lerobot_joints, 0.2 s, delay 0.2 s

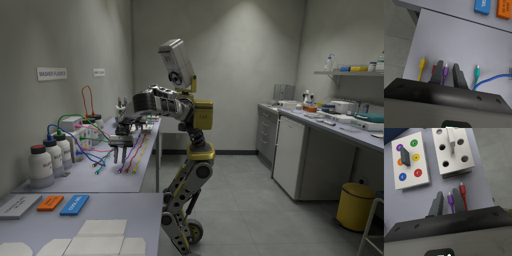R joints 104 43 -117 121 -100 104 -16, 367 -277 61, 2 -57 -82, -100 -2 0, 24. L joints 116 57 -133 124 -104 98 -25, 351 360 61, -1 58 -82, 100 2 0, 24. Torso joints 381. Base. Camera 63 1418 489, -5 -97 -24, -100 4 3
{"right_j1.pos": 103.7, "right_j2.pos": 43.4, "right_j3.pos": -116.8, "right_j4.pos": 120.7, "right_j5.pos": -99.8, "right_j6.pos": 103.9, "right_j7.pos": -15.6, "right_grip.pos": 21, "left_j1.pos": 116.4, "left_j2.pos": 56.7, "left_j3.pos": -132.7, "left_j4.pos": 124.4, "left_j5.pos": -104.2, "left_j6.pos": 97.5, "left_j7.pos": -24.5, "left_grip.pos": 22, "t1.pos": 381.4, "forward.pos": 0.0, "left.pos": 0.0, "turn_left.pos": 0.0}

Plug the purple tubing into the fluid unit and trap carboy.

{"right_j1.pos": 101.6, "right_j2.pos": 41.4, "right_j3.pos": -116.9, "right_j4.pos": 119.6, "right_j5.pos": -100.8, "right_j6.pos": 103.0, "right_j7.pos": -14.1, "right_grip.pos": 21, "left_j1.pos": 113.7, "left_j2.pos": 54.4, "left_j3.pos": -132.4, "left_j4.pos": 123.5, "left_j5.pos": -104.6, "left_j6.pos": 96.1, "left_j7.pos": -22.4, "left_grip.pos": 22, "t1.pos": 381.4, "forward.pos": 0.1, "left.pos": 0.0, "turn_left.pos": 0.0}
